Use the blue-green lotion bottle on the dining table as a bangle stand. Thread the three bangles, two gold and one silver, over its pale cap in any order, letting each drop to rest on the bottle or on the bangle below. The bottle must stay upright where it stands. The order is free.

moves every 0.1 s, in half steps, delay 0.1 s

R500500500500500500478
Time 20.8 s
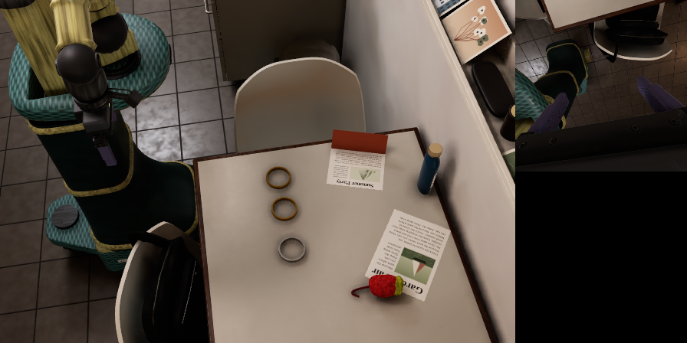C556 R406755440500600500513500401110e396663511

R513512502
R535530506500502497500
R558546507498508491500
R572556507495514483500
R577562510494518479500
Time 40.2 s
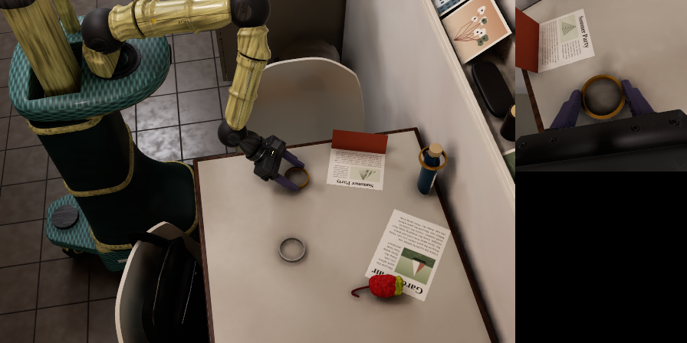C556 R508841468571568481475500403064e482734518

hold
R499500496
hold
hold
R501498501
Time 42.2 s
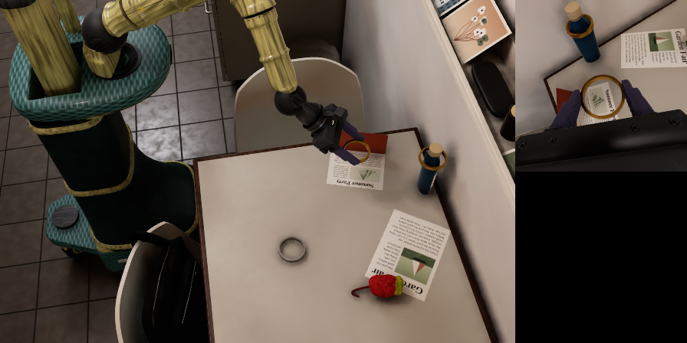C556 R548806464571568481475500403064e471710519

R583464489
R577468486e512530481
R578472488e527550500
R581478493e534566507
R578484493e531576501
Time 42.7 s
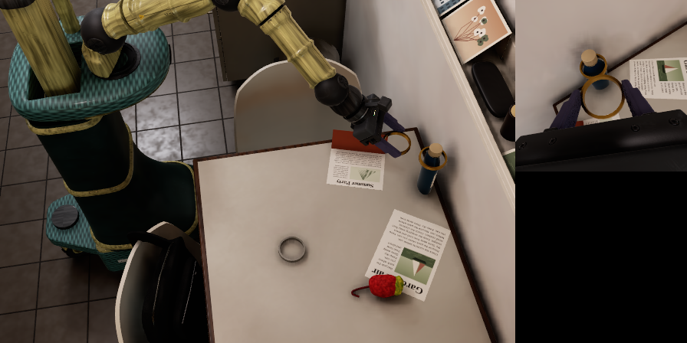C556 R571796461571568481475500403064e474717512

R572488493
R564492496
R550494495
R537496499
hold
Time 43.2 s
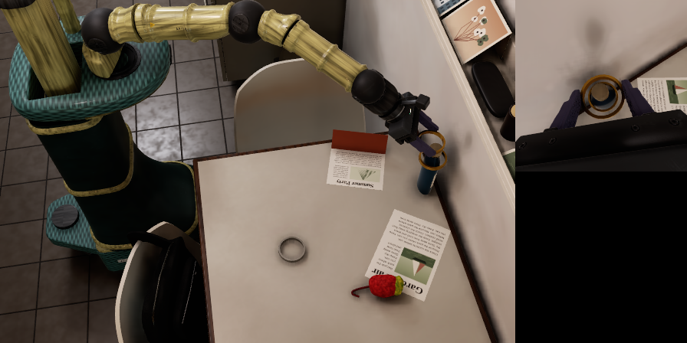C556 R589793458571568481475500403064e481739509

R505500506
R500496503
hold
R500500500
R500508500
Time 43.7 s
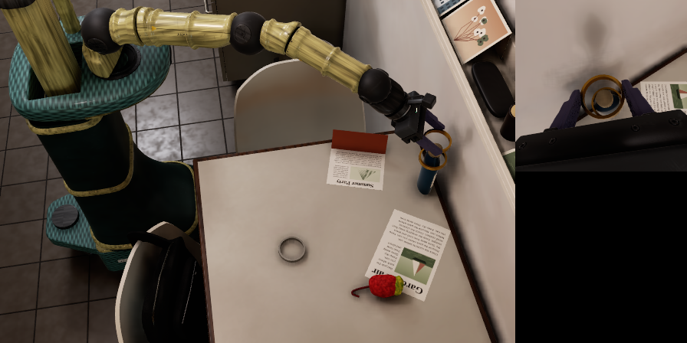C556 R592793459572567482475500403064e481743507

R504526499
R504542496
R504546496
R501538499
R497530503
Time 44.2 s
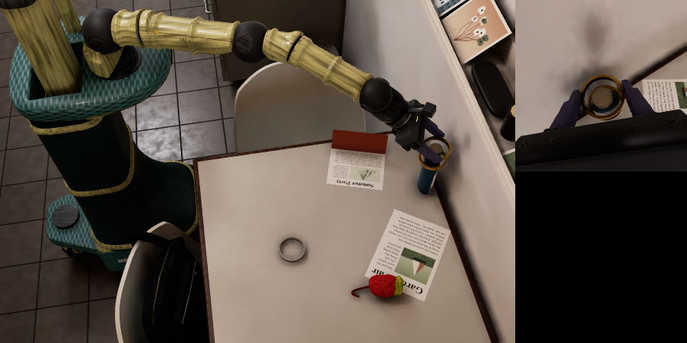C556 R593801459571567482475500403064e482750505

R499524501
R500518497
R500510494500502500524
hold
hold
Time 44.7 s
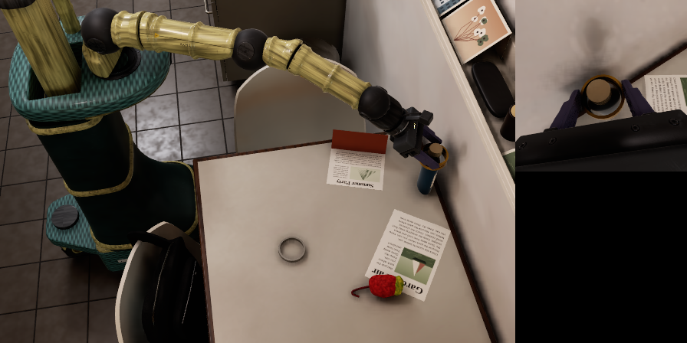C556 R593807459572567481474500403070e482754505

hold
hold
R499500501
hold
hold
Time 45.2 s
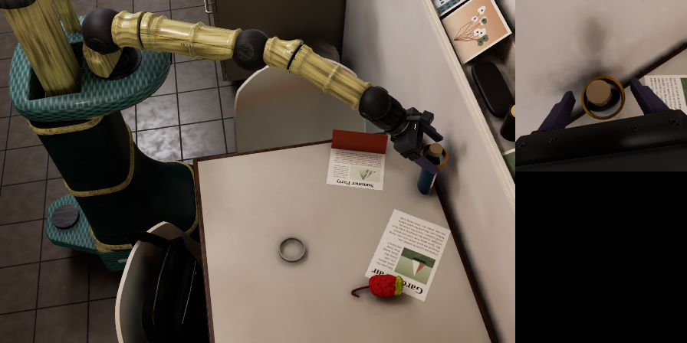C556 R593808459571567481474500403088e482754505

R500496503
R497490506
R483472508
R467456509
R450452508
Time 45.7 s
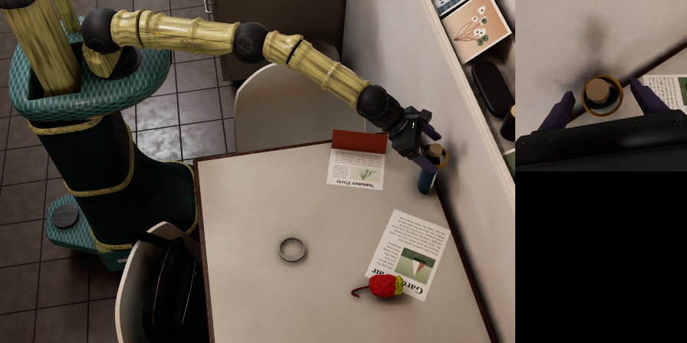C556 R591805459572567481474500403088e482748507

R438452503e476386522
R424462491e466392501
R410480477e454402474
R407504464e452424454
R410522458499498501500e460452450
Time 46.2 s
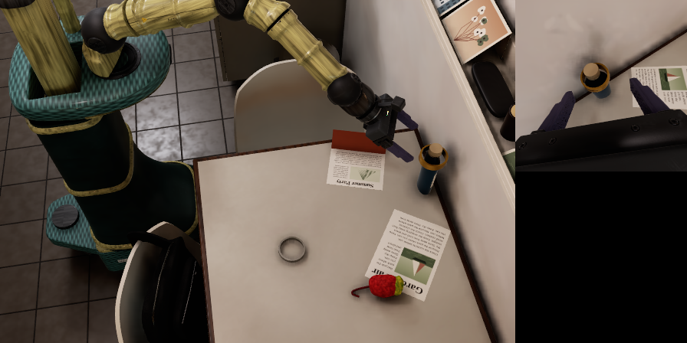C556 R573794458572567481474500403088e474717509

R415536456e472476461
R418542456e484492474
R418540453e491500478
R419542450
R420544449
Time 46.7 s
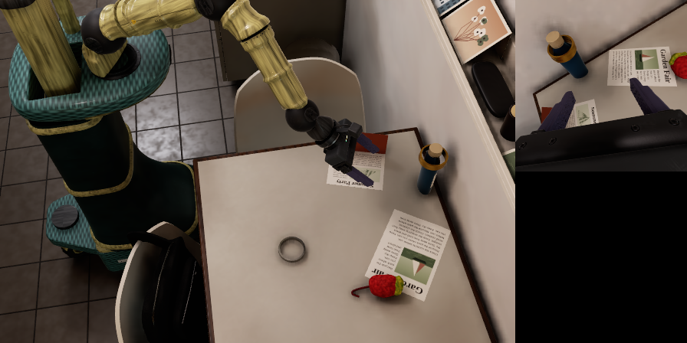C556 R549803447572567481475500403088e467711500

R420542449
R420542451
R418544453
R420544454
R421544456
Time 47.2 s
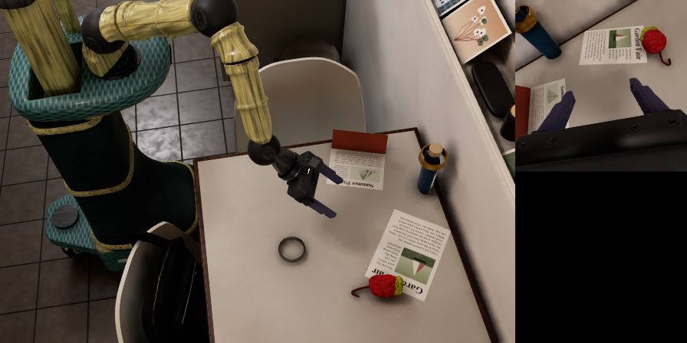C556 R527815433571567481475499403088e465715490

R421544459
R420546460
R424544462e479530448
R433540469
R449532477
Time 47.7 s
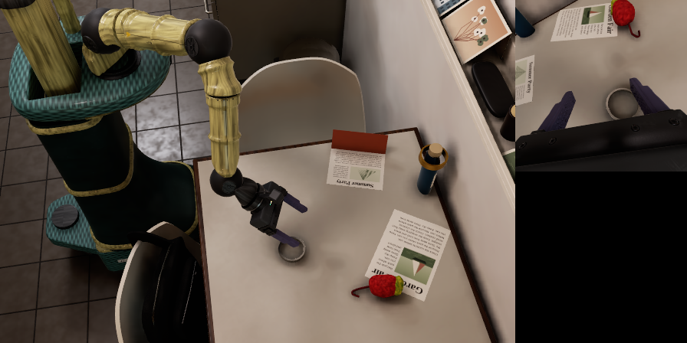C556 R504828421571567481474500403088e460723477

R461526484
R475516490
R489506497
hold
hold
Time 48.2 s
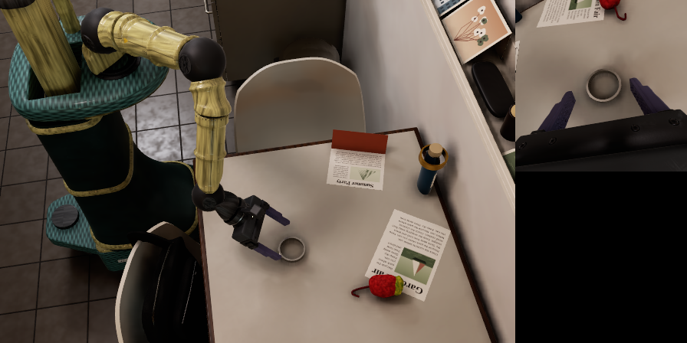C556 R495834417571567481475500403088e458727471

hold
hold
hold
hold
hold
hold
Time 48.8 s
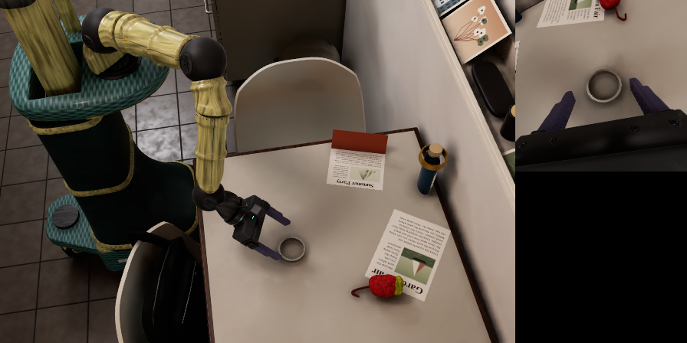C556 R496834417571568481475500403088e458727471

hold
hold
R509514492
R519526485
R523530487
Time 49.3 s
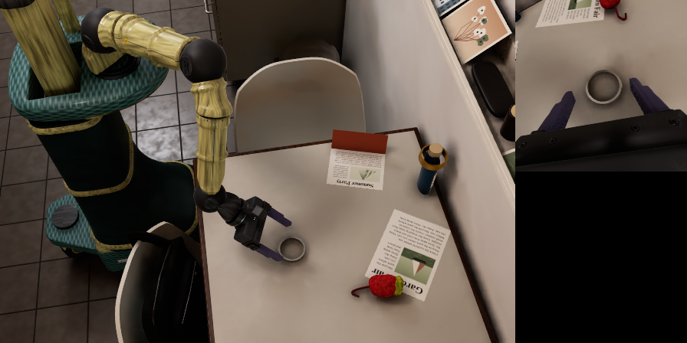C556 R497835416571567481475500403088e458729471

R524526491501502501500
R519520494
R513514496
R506508497
R503500500
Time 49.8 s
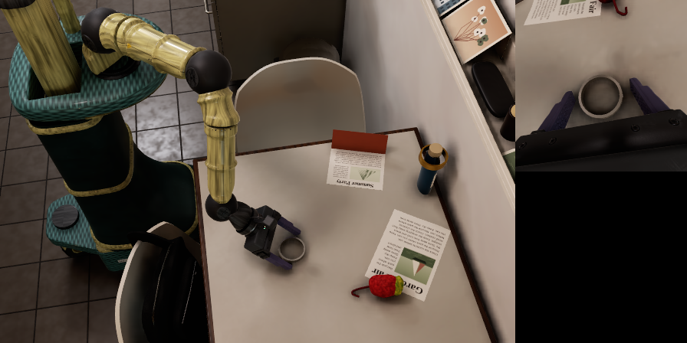C556 R502841414571568481474500403088e460736470

hold
R496498498499500499470
R499500501
R503500503
R503498503
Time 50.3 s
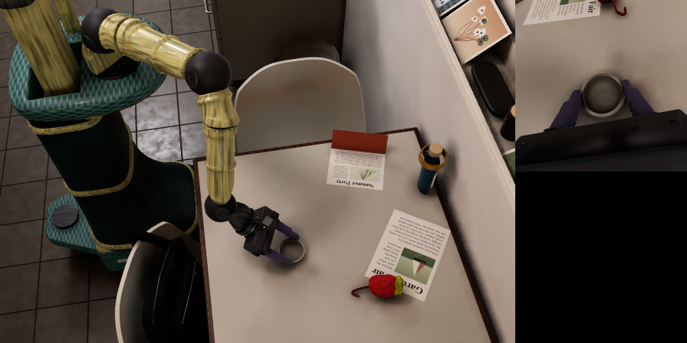C556 R502841414571568481474500403064e460736469

hold
R500500500500500500494
hold
hold
hold
hold
